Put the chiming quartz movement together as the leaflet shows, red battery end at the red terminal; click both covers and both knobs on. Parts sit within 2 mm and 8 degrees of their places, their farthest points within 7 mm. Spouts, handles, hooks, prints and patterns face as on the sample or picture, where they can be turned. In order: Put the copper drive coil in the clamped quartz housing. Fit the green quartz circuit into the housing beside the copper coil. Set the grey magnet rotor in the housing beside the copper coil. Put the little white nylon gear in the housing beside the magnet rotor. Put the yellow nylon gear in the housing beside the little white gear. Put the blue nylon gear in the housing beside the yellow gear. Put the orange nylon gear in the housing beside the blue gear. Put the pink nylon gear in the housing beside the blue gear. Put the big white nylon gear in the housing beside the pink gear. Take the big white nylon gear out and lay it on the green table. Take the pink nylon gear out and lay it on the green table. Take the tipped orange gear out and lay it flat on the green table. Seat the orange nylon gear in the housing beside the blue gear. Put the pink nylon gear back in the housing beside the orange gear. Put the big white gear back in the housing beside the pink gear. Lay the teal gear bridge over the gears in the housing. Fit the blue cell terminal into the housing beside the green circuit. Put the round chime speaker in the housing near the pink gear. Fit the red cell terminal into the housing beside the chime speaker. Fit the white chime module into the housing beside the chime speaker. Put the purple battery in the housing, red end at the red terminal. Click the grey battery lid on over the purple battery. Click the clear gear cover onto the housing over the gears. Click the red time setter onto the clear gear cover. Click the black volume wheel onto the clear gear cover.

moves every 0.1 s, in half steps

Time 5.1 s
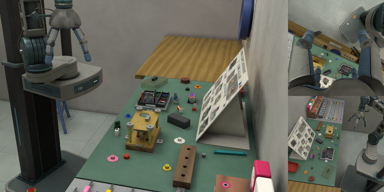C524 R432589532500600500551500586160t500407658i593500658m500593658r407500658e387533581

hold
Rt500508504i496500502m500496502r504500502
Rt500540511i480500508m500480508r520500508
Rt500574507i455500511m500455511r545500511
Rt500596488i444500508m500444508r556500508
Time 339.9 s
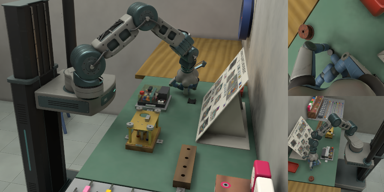C524 R555660616510589544479545413014t500459658i477500598m500492641r479500624e499560558

R500496500
R500492500
R500492500
hold
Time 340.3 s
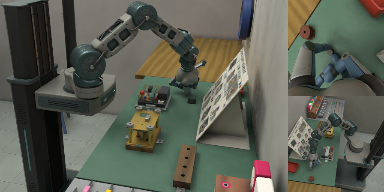C524 R555659616510589544479545413014t500459658i477500598m500492641r479500624e498560558

hold
hold
R500498500
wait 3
R493490492
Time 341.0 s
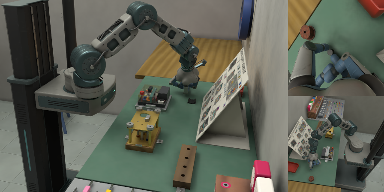C524 R555659616510589544479545413014t500459658i477500598m500492641r479500624e498559558

R485480481
R468468460502498499500
R454460443
R444454428501500502500
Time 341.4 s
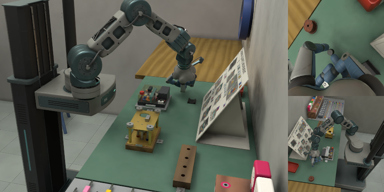C524 R549653608511589545480546413014t500459658i477500598m500492641r479500624e491554552

R436452423500498504500
R435456417e429466451
R432460416500498504500e421470453
R430470416502498503500
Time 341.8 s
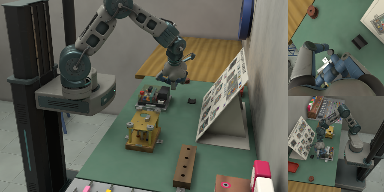C524 R535644591509589545480546413014t500459658i477500598m500492641r479500624e475546542

R427478415502498503500
R429488414500498504500
R431492417500498504500
R439498429
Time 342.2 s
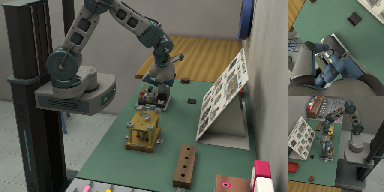C524 R521640574507589546480546414014t500459658i477500598m500492641r479500624e461541535

R451502441
R467510461
R481516479
R493514492
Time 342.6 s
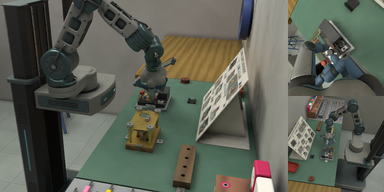C524 R513642565506589546480546414014t500459658i477500598m500492641r479500624e455540532

hold
hold
R502500499
hold
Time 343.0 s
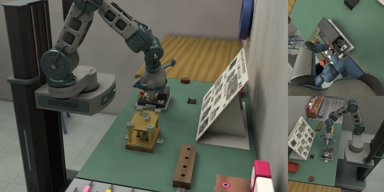C524 R513643565506589546480546414014t500459658i477500598m500492641r479500624e455540532

hold
hold
R500502500501498502500
R500504500
R500506500
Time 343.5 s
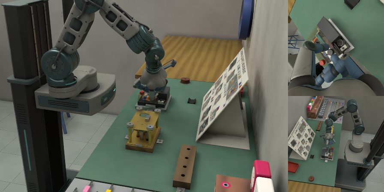C524 R513643565505588546480546414014t500459658i477500598m500492641r479500624e456541531

R498508501
R500508500
R500508500
hold
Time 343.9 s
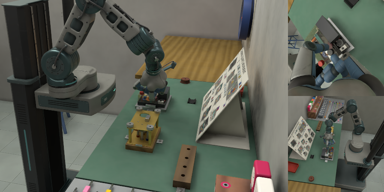C524 R513645565505588546480546414014t500459658i477500598m500492641r479500624e457541531

hold
hold
Rt500496500
hold
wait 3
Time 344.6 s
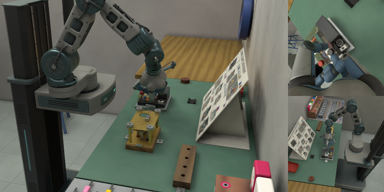C524 R512645565505588546480546414018t500455658i477500598m500492641r479500624e457541531

hold
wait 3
R501488502491500500500
R502476503480502502500
R502466512466502505500
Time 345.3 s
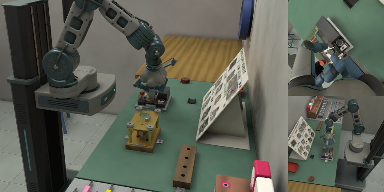C524 R513642565504592538479538410018t500455658i477500598m500492641r479500624e455539533

R504462519456502507500
R507464524453500506500
R507472524456500504500e504498536
R505490520467502503500
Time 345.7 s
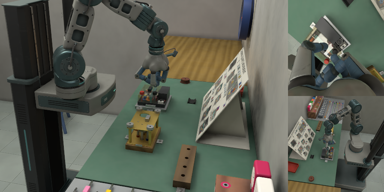C524 R514636569501600508478508403018t500455658i477500598m500492641r479500624e453536541

R502506515476502502500
hold
R499504503
hold
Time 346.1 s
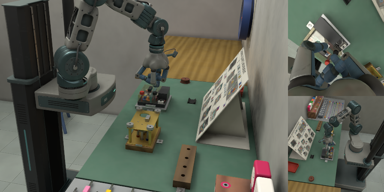C524 R514637570500600501477501403018t500455658i477500598m500492641r479500624e456537544

R500502500498500501500
hold
hold
hold
Rt500511500m500507507
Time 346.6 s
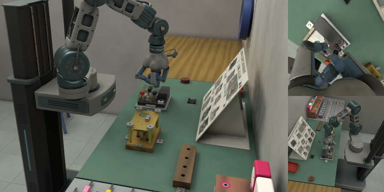C524 R514637570500600500477500403018t500455658i477500598m500492641r479500624e456537544

Rt500510504m500509508
Rt500510504m500508507
Rt500510503m500507506
Rt500515500m500505505
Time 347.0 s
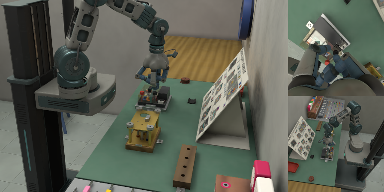C524 R514637570500600500477500403014t500468662i477500598m500501649r479500624e456537544

Rt500518498m500505505
Rt500518496m500505504
Rm500505504
Rm500504504
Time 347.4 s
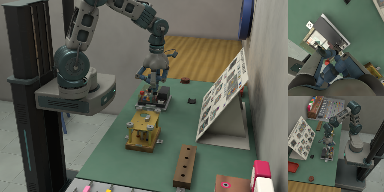C524 R514637570500600500477500403000t500489658i477500598m500507655r479500624e456537544

hold
hold
R500504500
R500508500
